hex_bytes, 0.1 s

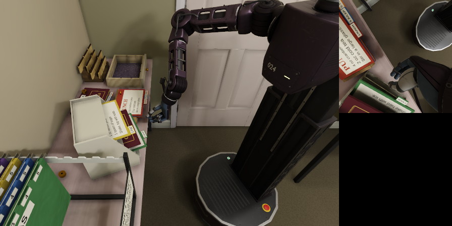R -69 634 608, -85 44 -29, 42 90 13, 12, tips 13 27 105, 20 52 105, 6 52 105, -8 34 56, -18 33 50. Base. Camera 1466, 2 70 71, 100 -3 0

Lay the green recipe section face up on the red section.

7BC7E885D82A7A77D2D74800800800800800800800800800800800800800800800800800800
